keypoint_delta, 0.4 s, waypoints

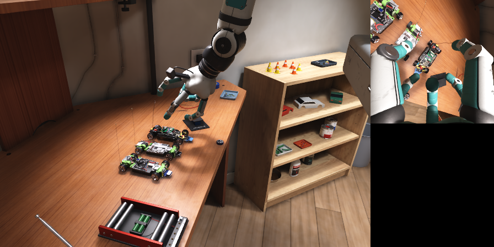R -14 344 781, -48 82 31, 52 -2 85, 74, tips 0 -74 146, 70 -23 147, 23 32 147, 13 -17 93, -37 -12 147. Camera 475, 0 46 89, 100 1 0

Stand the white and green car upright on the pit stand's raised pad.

R468538475457454512492518470t500500500i499500500m500500500r500501500l500500500
